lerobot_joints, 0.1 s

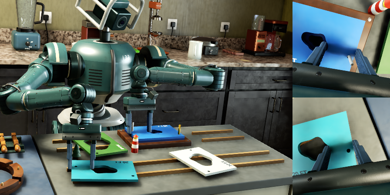R joints 72 37 -62 85 -121 94 54, 592 -229 29, 32 -6 -95, -24 -97 -2, 53. L joints 92 26 -86 124 -98 94 98, 355 47 42, 20 0 -98, 0 -100 0, 68. Torso joints 266. Base. Camera 1707 -528 537, -89 39 -25, 38 92 8
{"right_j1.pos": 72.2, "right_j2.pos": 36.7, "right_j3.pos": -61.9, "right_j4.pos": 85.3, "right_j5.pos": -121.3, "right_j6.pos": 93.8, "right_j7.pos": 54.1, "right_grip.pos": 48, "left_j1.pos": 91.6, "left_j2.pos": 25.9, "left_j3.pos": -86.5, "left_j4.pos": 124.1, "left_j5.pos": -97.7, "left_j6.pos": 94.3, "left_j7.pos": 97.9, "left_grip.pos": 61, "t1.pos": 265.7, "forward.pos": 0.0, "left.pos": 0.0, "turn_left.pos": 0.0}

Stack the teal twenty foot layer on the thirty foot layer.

{"right_j1.pos": 72.4, "right_j2.pos": 36.4, "right_j3.pos": -62.3, "right_j4.pos": 85.1, "right_j5.pos": -121.8, "right_j6.pos": 94.2, "right_j7.pos": 53.9, "right_grip.pos": 43, "left_j1.pos": 91.6, "left_j2.pos": 25.9, "left_j3.pos": -86.6, "left_j4.pos": 124.1, "left_j5.pos": -97.8, "left_j6.pos": 94.2, "left_j7.pos": 97.9, "left_grip.pos": 75, "t1.pos": 265.5, "forward.pos": 0.0, "left.pos": 0.0, "turn_left.pos": 0.0}
